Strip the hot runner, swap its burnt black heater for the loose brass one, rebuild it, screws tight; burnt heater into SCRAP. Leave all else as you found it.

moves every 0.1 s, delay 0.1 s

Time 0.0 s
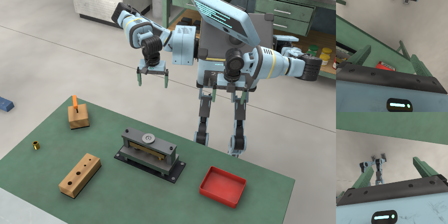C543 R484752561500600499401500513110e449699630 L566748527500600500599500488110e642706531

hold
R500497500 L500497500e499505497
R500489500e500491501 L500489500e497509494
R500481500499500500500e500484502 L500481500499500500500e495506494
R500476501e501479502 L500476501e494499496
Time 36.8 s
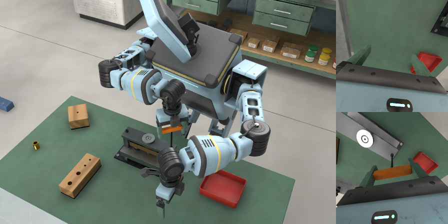C543 R504747478500600500593500537083e445708525 L502761412500600500546500589110e572713443

R501495500499521500500e500493502
R500498501499543500500e500491502
R500499500500552500500
R500500500500553500500e501491502
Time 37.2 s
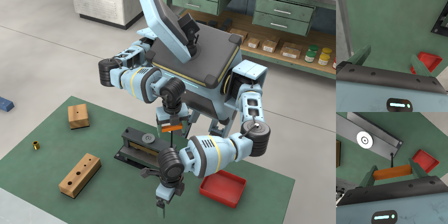C543 R504745478500600500599500513083e445705525 L502761411500600500546500589110e572713443

R500501500500553501500
R500500501500553501500e500489504
R500500501499554500500
R500499500499554500500
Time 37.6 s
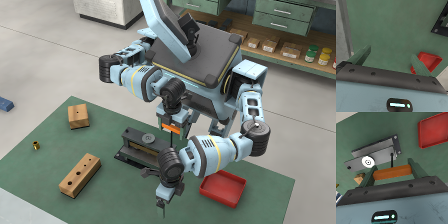C543 R504745478500600500578500437083e445702526 L502761411500600500546500589110e572713443

R500500500500553500500e502490503
R500500500500553500500
R500500500500554501500e502489504
R500499500500554501500
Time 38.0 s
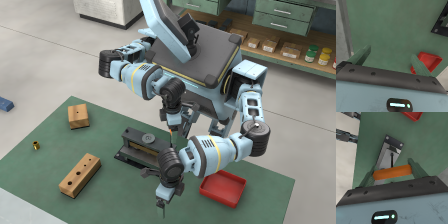C543 R504745478500600500507500400083e446697528 L502761411500600500546500589110e572714443

R501499500499552500500
R500500500499551500500
R500500500500552500500
R500500500500553500500e504488504
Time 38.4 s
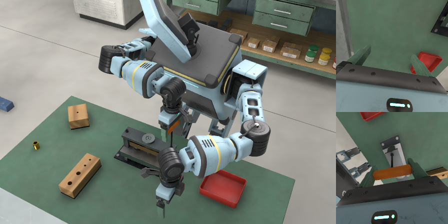C543 R504745478500600500433500426083e447693529 L502761411500600500546500589110e572713443

R500500500500554500500
R500500500499554501500
R500500500499553501500e507486505
R500500499500553500500
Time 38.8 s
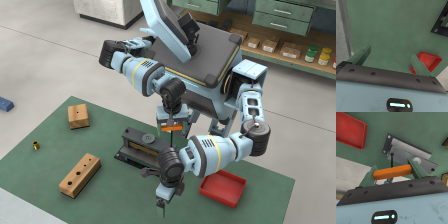C543 R504745478500600500400500498083e448689531 L502761411500600500546500589110e572713443

R500500499500554500500e508485506
R500500500499554500500
R500499500499554501500
R499500500500553500500e510485507
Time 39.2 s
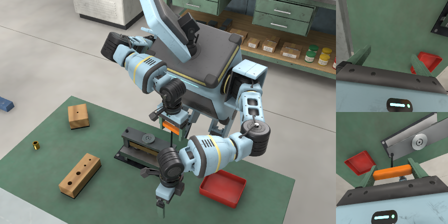C543 R504745478500600500431500572083e452682533 L502761411500600500546500589110e572713443

R499500500499553500500
R499499500499551501500
R500501500500533500500
R500503500500512500500
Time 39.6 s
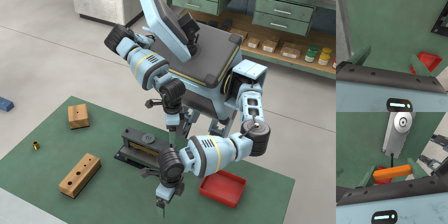C543 R504745478500600500504500600083e456676536 L502761411500600500546500589110e572713443

R500505500e497506497
R500505500500500500500e494508496
Re496505498
hold
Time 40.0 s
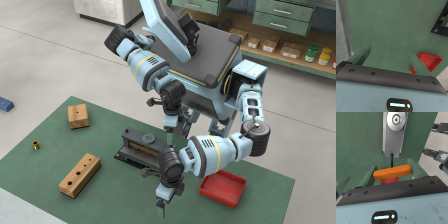C543 R504747478500600500515500599083e455677535 L502761411500600500546500589110e572713443

hold
hold
R500501500500477500500e489515492
R501500500500454500500
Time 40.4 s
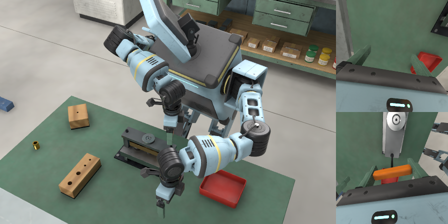C543 R504747478500600500515500599083e455678535 L502761411500600500546500589110e572713443

R500500500501446499500
R500500500501446499500e491516494
R500500500501446500500
R500500500500446500500
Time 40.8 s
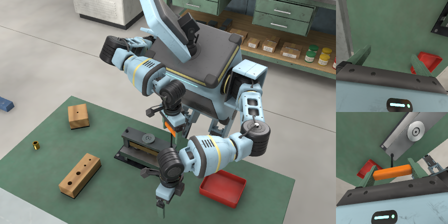C543 R504747478500600500443500582083e450686532 L502761411500600500546500589110e572713443

R500500500501446500500e495512496
R500500500501446500500
R500500500501446500500e496512496
R500500501500446499500
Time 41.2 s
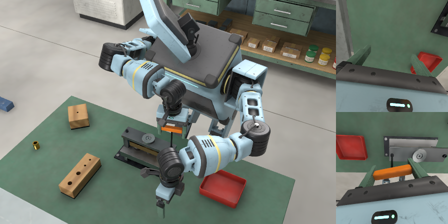C543 R504747478500600500401500513083e447692529 L502761411500600500546500589110e572713443

R500500501500447499500e497507498
R500500500501448500500e500503499
R500500500501447500500
R500500500501446500500e498510497
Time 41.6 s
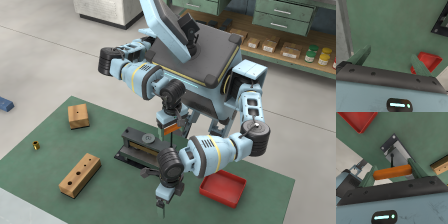C543 R504747478500600500422500437083e446696528 L502761411500600500546500589110e572713443

R500500500501446500500
R500500500500446499500e498510497
R500500500500446499500
R500500500500446499500e498508498
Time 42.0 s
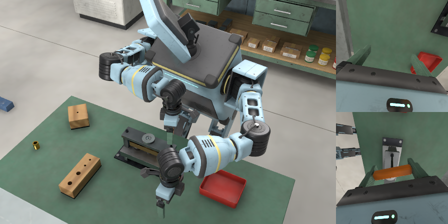C543 R504747478500600500494500400083e445701527 L502761411500600500546500589110e572713443

R500500500500446500500
R500500500500446500500
R500500499501446500500e500508498
R500500499501446499500
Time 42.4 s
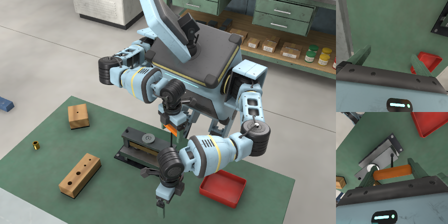C543 R504747478500600500569500428083e445705526 L502761411500600500546500589110e572713443

R500500500500446499500
R500500500500448499500e499505499
R500500500500466500500
hold
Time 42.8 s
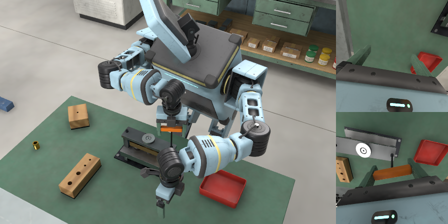C543 R504747478500600500600500501083e445708525 L502761411500600500546500589110e572713443

R501500500500498500500
hold
R500500500
hold
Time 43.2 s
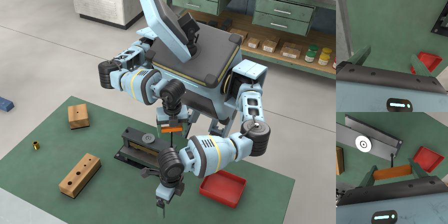C543 R504747478500600500599500512083e445708525 L502761411500600500546500589110e572713443

R500498500500502500500
R500493500500505500500e501488503
R500488500500513500500e501479506
R500484500500526500500e503480505
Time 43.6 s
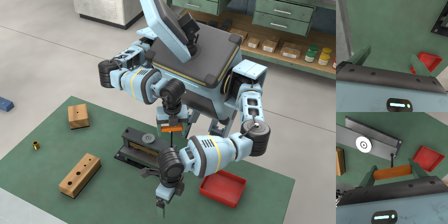C543 R504746478500600500600500508083e445706525 L502761411500600500546500589110e572713443

R500483500500536500500e503485504
R499484501500543500500e503483505
R495486502500546501500
R489491505499548501500
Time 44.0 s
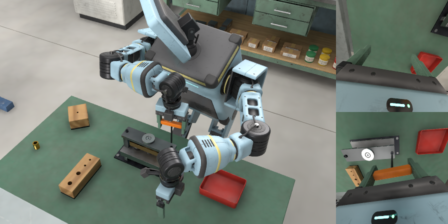C543 R504739478501600500591500458083e446698527 L502761411500600500546500589110e572713443

R484497508499548500500e484491512
R481500509500549500500e483489514
R480501509500550500500e484488515
R481501510500550500500e485489515
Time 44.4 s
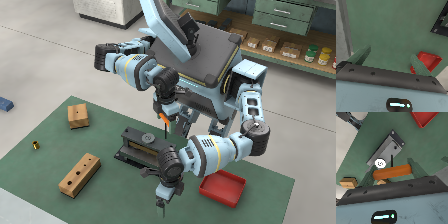C543 R498737481500600499539499408083e441693532 L502761411500600500546500589110e572713443

R482500510500550500500e486490515
R481499509500549501500e486494513
R481500509500549501500e486494514
R481501509500550500500e487491516
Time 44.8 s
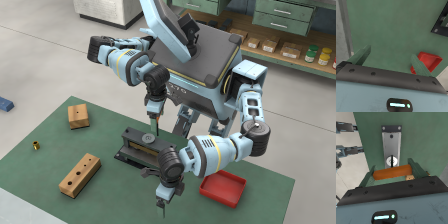C543 R489737486500600499465499406083e434689539 L502761411500600500546500589110e572713443

R481501509500550500500e489488518
R482500510500550500500e490488518
R482500510500550500500e491488518
R481500509500550501500e492487519
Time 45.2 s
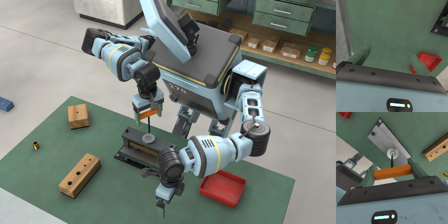C543 R481737490500600500410500457083e429684547 L502761411500600500546500589110e572713443

R481500509500549501500e491492517
R482500509500549500500e486503513
R481500509500550500500e486503514
R481501509500550501500e486504513
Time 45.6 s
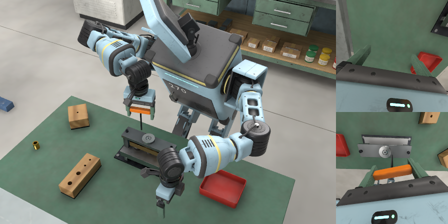C543 R473737494500600500405500531083e425681554 L502761411500600500546500589110e572713443

R482500510499550501500e488502514
R482501510500549501500e487504514
R482501509500549501500e489503514
R482501508500548500500e488506513
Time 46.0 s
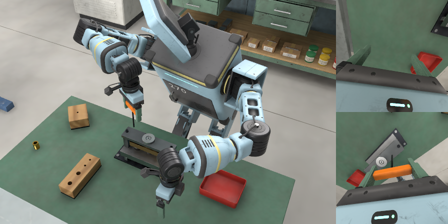C543 R465738499500600500453500588083e419683561 L502761411500600500546500589110e572713443

R484502508500543500500e489505512
R488503506500533501500
R493503503500522501500
R498502501500510500500
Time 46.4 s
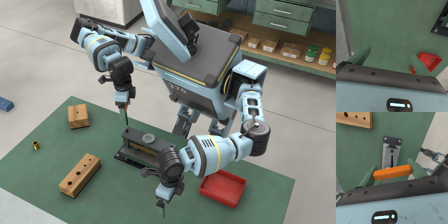C543 R458739502500600500515499599083e415684566 L502761411500600500546500589110e572713443

R500500500
R500500500500500500500
hold
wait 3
R500507500500493500500
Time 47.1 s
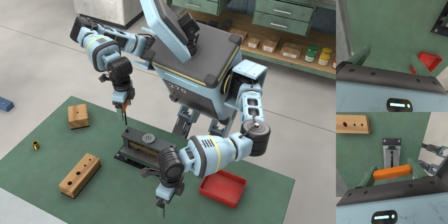C543 R457739503500600501524499597083e415684567 L502761411500600500546500589110e572713443

R500514500500485500500
R500516500500483500500
R500514499500485500500
R500509500500491500500
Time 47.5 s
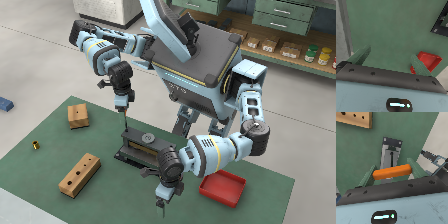C543 R457745503500600501503499600083e413687565 L502761411500600500546500589110e572713443

R500506500
R500505500
R500505500
R500503500
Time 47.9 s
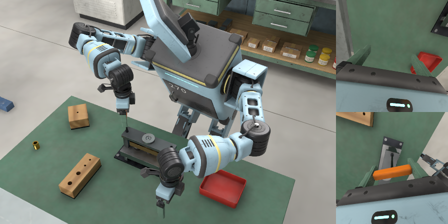C543 R457748503500600501498499600083e413689565 L502761411500600500546500589110e572713443

hold
R500500500
hold
R500500500499498499500
R500500500499485499500
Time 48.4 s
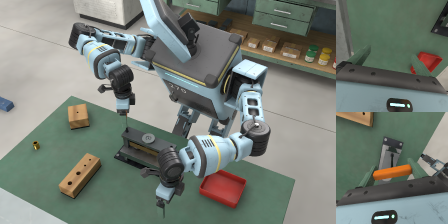C543 R457748503500600500498500600083e412690564 L502761411500600500546500589110e572713443

R501500499500470500500e499504498
R501500499500459500500
R501500499500452499500
R500500499500450499500e496511497
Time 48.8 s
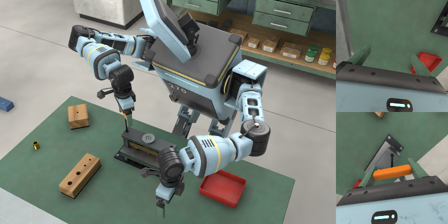C543 R457748503499600500451499587083e411692564 L502761411500600500546500589110e572713443

R500500500500450499500
R501500500500450499500
R501500500500450499500e497510498
R501500500500450499500
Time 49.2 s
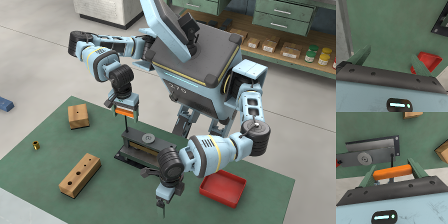C543 R457748503500600500404500528083e410697563 L502761411500600500546500589110e572713443

R501500500500450499500
R501500500500449499500e498508498
R500500500500449499500
R500500500500450499500
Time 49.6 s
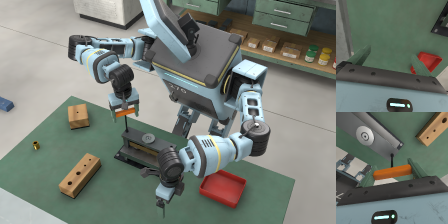C543 R457748503500600500412500453083e409701561 L502761411500600500546500589110e572713443

R500500499500450499500
R500500499500450499500e499507498
R501500500500450500500
R501500500500450500500
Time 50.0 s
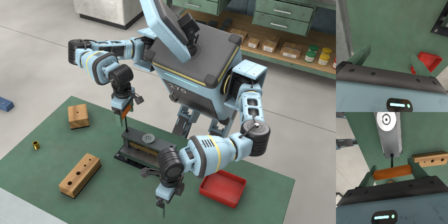C543 R457748503500600500469500405083e408706560 L502761411500600500546500589110e572713443

R500500500500449499500e499508498
R500500499500450499500
R500500500500450499500
R500500499500450499500e500497502
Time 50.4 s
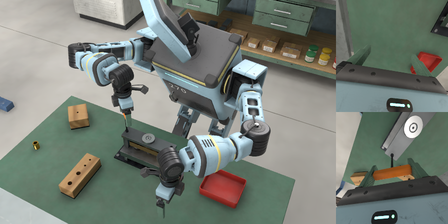C543 R457748503499600500544501410083e408709559 L502761412500600500546500589110e572713443

R500500499500450499500
R500500499500450499500e499501501
R500500499500449499500
R500500499500449499500
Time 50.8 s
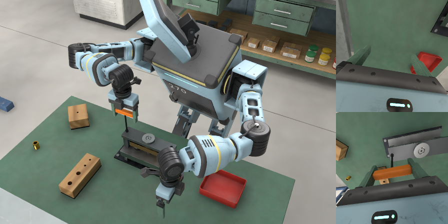C543 R457748503500600501594500466083e408709559 L502761411500600500546500589110e572714443

R500499499499453499500
R500496499499471499500
R500494499499494500500
R501495499499522500500
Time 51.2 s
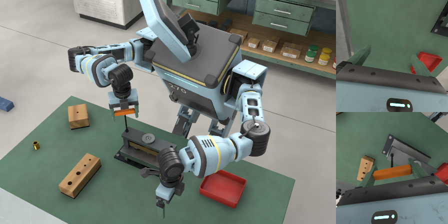C543 R457747503500600501598500520083e407713558 L502761411500600500546500589110e572713443

R501498500499543500500
R500500501500552500500
R499500501500553501500
R500500501500554501500e501489503
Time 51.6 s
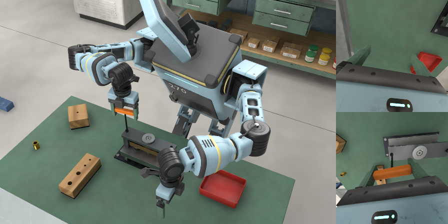C543 R457746503500600500590500457083e408711558 L502761411500600500546500589110e572713443

R501500500500554500500
R500500500500553500500
R500500500500553500500e501489504
R500500500500554501500
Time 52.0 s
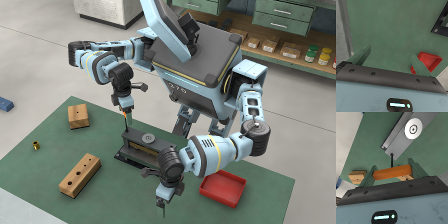C543 R457746503500600500530500405083e408707559 L502761411500600500546500589110e572713443

R500499500500554501500
R501499500499553500500e502490503
R500500500499553500500
R500500500500554500500e502490503
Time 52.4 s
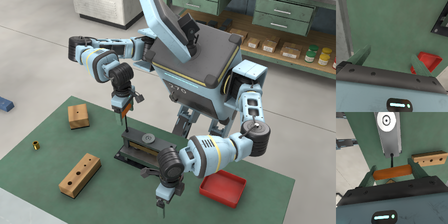C543 R457746503500600500451500413083e409702561 L502761411500600500546500589110e572714443

R501500500500554500500
R500500500500553501500e503487504
R500500500500553501500
R500499499499554500500
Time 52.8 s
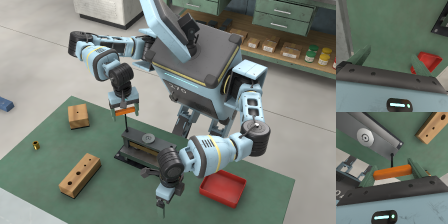C543 R457746503500600500403500476083e410698562 L502761411500600500546500589110e572713443

R500499499499554500500e504487504
R499500500500554500500
R500500500500553500500
R500500500500553500500e505487504
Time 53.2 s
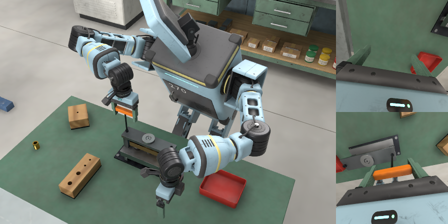C543 R457746503500600500417500556083e411692564 L502761411500600500546500589110e572713443

R500499500500554501500
R500499500499554501500
R500500500499553501500e506487504
R499500500500553500500
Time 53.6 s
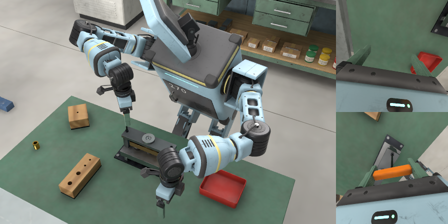C543 R457746502500600500484500599083e413687565 L502761411500600500546500589110e572713443

R499500500500550500500e507486504
R499502500500531500500
R500503500500511500500
R500505501
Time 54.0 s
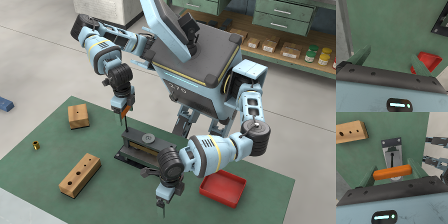C543 R457747502500600500541500591083e416682567 L502761411500600500546500589110e572713443

R500505500
hold
hold
R500501500500477500500
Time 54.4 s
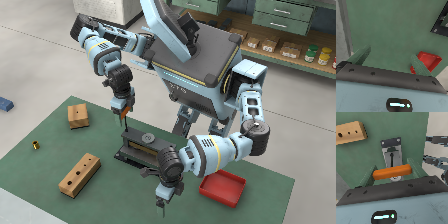C543 R457748503500600500541500591083e416682566 L502761411500600500546500589110e572713443

R501501500500454500500
R500501500500447499500e493513498
R500500499500446499500
R501500499500445499500
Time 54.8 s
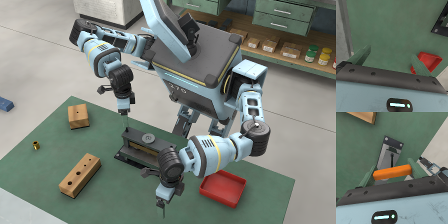C543 R457748503500600500479500598083e414686566 L502761411500600500546500589110e572713443

R501500499500445499500e495513496
R500500500500446499500
R501500500500447499500
R501500500500447499500e496511497
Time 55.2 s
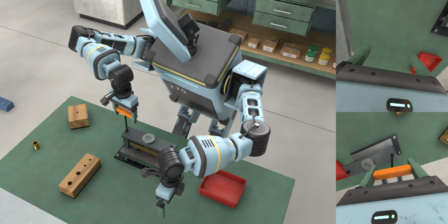C543 R457748503500600500413500550083e411692564 L502761411500600500546500589110e572714443

R500500500500446499500
R500500500500446499500e496511498
R501500500500446499500
R501500500500446499500e498511496
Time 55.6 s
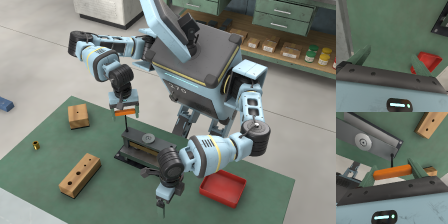C543 R457748503500600500404500471083e410697563 L502761411500600500546500589110e572713443

R500500500500447499500
R500500500500447499500e499508497
R500500500500446499500
R500500500500446500500
